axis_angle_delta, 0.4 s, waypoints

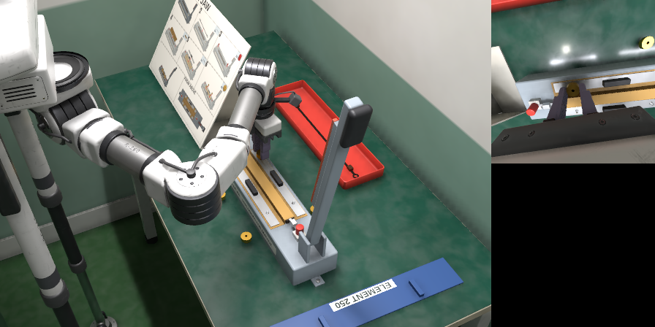R 650 -2 91, 0 0 -100, 25 -97 0, 24. Base. Camera 359 -1028 1055, 17 71 -69, 96 -27 -3

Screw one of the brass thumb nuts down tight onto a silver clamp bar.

position: -0.1 0.0 0.3; rotation: 0.00 0.00 -1.00 36.9; gripper: 1.8
base: 0.0 0.0 0.0
